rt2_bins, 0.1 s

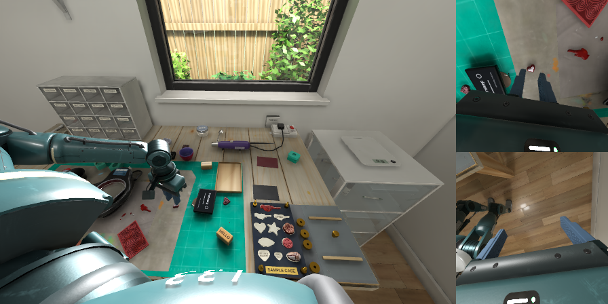R 267 -460 213, -2 0 -100, 31 -95 -1, 110. L 314 368 48, -2 1 -100, -2 100 1, 27. Base. Head 28 40. Camera 105 39 547, 68 36 -64, 46 -89 0

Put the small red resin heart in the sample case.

0 128 128 128 128 128 128 0 128 127 122 128 128 128 193 128 128 128 128 128
